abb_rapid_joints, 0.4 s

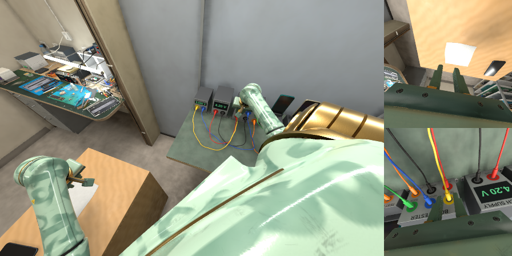R joints -5 36 29 93 52 -99 68, 339 -632 115, 22 -35 -91, 86 51 1, 25. L joints 21 -2 -11 100 29 -122 78, 503 207 143, 36 19 -91, -48 88 -1, 26. Torso joints 431. Base. Head -40 52. Camera 96 -49 661, 47 -40 -78, -64 -77 0
T_ROB_R: MoveAbsJ [-4.6,36.2,29.2,93.3,52.2,-99.1,67.6], vmax, fine, tool0;
T_ROB_R: g_MoveTo 25.2;
T_ROB_L: MoveAbsJ [21.4,-2.3,-11.1,99.9,28.6,-122.4,78.4], vmax, fine, tool0;
T_ROB_L: g_MoveTo 25.8;
Set_torso [430.9];
Set_base [0.0,0.0,0.0];
Set_head [-40.0,51.7];

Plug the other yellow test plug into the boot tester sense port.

T_ROB_R: MoveAbsJ [-10.9,30.8,30.7,112.7,57.6,-112.7,75.6], vmax, fine, tool0;
